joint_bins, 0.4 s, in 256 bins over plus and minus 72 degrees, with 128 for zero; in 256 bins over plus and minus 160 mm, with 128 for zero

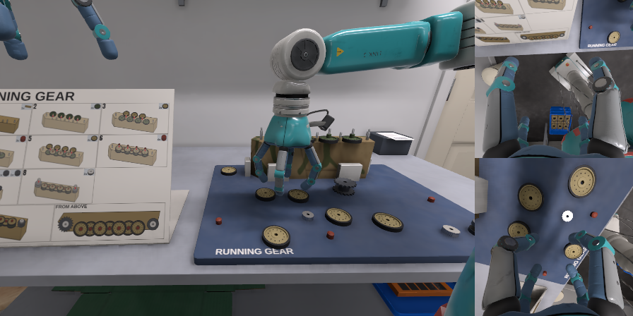R joints 37 83 -44 129 -98 84 119, 333 -362 900, -1 0 -100, -41 91 1, 62, tips 0 -38 123, 38 0 123, 0 38 123, -38 0 123. L joints 110 19 -71 75 -73 97 -10, 415 -52 1112, 0 0 -100, 0 -100 0, 126, tips 0 73 123, 73 0 123, 0 -73 123, -73 0 123. Torso joints 445. Base. Head -43 21. Camera 145 -63 1077, 68 -64 -36, -68 -73 0

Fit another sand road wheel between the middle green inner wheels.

126 111 117 137 109 132 135 126 128 128 128 128 128 128 128 128 128 128 128 128 128 128 128 128 128 128 128 255 128 128 128 128 128 128 128 128 128 128 128 128 128 128 128 128 128 128
